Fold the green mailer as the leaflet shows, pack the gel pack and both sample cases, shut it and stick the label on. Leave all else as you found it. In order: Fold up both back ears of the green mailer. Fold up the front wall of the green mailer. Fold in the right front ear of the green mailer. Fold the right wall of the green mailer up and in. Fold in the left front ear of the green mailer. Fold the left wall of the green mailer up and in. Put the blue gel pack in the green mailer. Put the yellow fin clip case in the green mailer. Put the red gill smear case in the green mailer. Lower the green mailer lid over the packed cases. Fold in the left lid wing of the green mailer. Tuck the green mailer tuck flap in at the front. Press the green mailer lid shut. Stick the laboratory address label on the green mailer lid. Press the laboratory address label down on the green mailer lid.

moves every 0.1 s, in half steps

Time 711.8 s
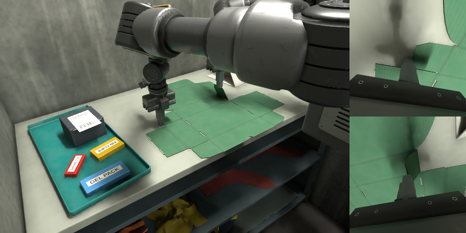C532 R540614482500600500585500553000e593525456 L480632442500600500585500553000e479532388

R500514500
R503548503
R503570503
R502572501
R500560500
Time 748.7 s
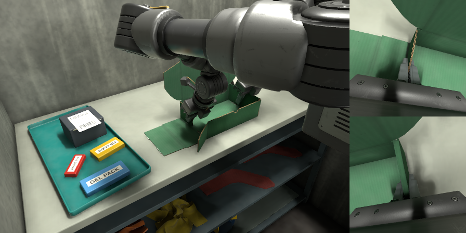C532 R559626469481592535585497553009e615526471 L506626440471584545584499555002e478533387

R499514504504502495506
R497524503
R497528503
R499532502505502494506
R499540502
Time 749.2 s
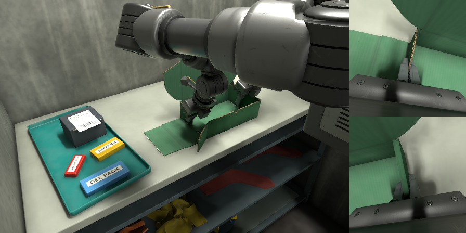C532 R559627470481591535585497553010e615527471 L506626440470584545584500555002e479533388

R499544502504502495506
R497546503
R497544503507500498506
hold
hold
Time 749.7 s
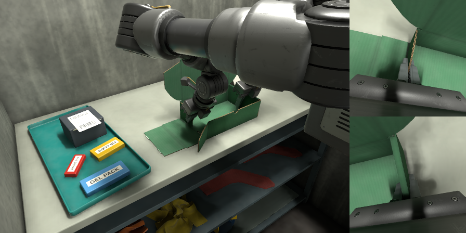C532 R559629469483593532585498553010e615529471 L506626439470584545584500555002e479533388

R496540507
hold
hold
R496540507513502501511
hold
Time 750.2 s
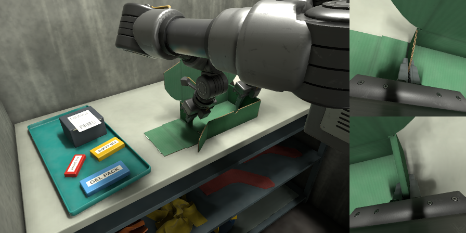C532 R559629469483593532585497553016e615529471 L506626439470584545584500555002e479533388

hold
hold
hold
hold
hold
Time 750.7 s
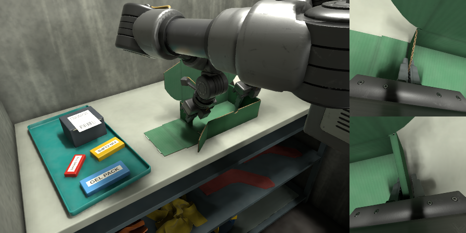C532 R560630469485594531584496553021e614529470 L506626439470584545584500555002e479533388

hold
R493536508
R493528508
R493518508
R495510509
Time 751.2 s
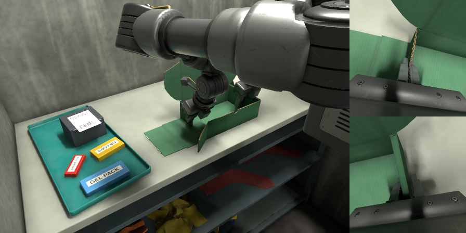C532 R560629469484593532584496554021e614529470 L506626439470584545583500555002e479533388

R493502508
hold
R496506505
hold
L503504503
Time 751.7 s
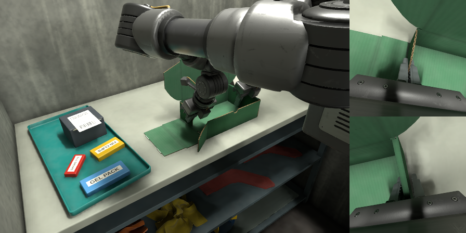C532 R559628470483592535585495553021e614528470 L506626439470584545584500555002e479533388

hold
R497508503504502501497
R497508503504502501496
hold
R497508503504502501497
R496508502
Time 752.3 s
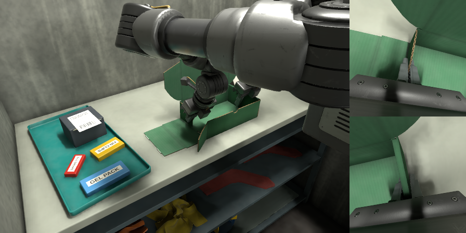C532 R559628470483592536585495553014e613528470 L506626439470584545583500555002e479533388

R496508502502502501497
hold
hold
R497508503504502501497
hold
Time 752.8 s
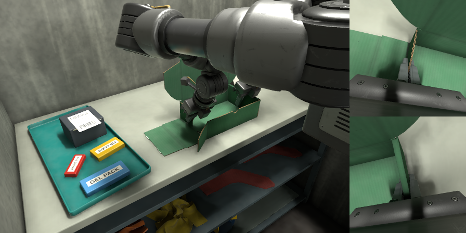C532 R559628470483592536585496552011e614528470 L506626439470584545583500555002e479533388

hold
R497506503504500498496
R497506503504500498509
R499506502505500497497
hold
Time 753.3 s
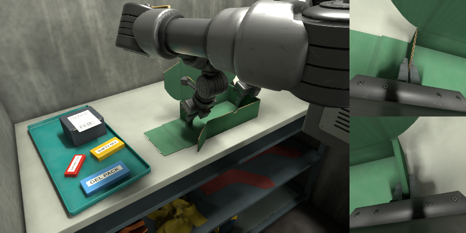C532 R559628470482592535585496553011e614528470 L506626439470584544583500555002e479533388

R499506502505502497509
hold
hold
hold
hold
R496510502504502498490e485502493 L502468501498498496540e499468502
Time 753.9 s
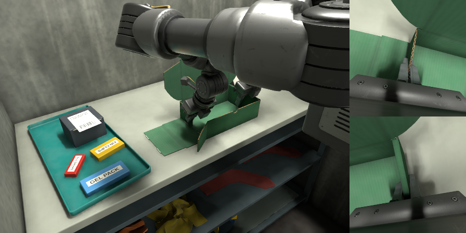C532 R559628469482592535585496553011e614528470 L506626439470585544583500555002e479533388

R496514502e484504491 L502432501497494495540e500442503
R500518503 L507408498499488492540e502424504
R507520504 L515404486501480487540e504408498
R508522507 L513438458497462482540e520408507
L517470435494444476540e529420512
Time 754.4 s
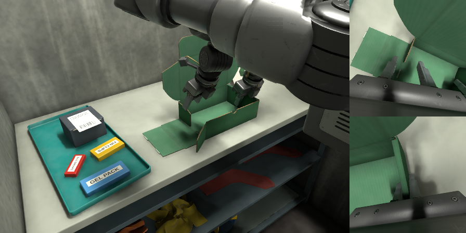C532 R558628469481592534585498553009e614528470 L508607433470588536569494572056e482514390

L521492421492434472528e525442508
L523500416492432472500e514460502
L524504418492432472500e500478494
L525504416492430472500e489490488
L525504416490430472500e476496479
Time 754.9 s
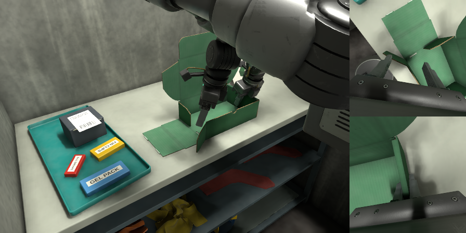C532 R558628469481592534585498553009e614528470 L515606412477596515514488598076e484505390

L526502419490432472500e468500472
L528502419492432472500e467504468
L529506421494434473500
L521528436493444478500
L516552458495458482500e460566476
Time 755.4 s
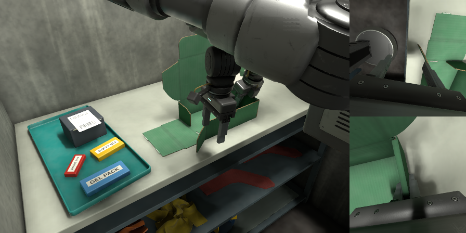C532 R558628469481592534585498553009e614528470 L522610393495600502458496591076e476507382

L508572478495474488500
L502578494498486493500
L500580500498492496500
L499574502498494499500
L497548503498496499500
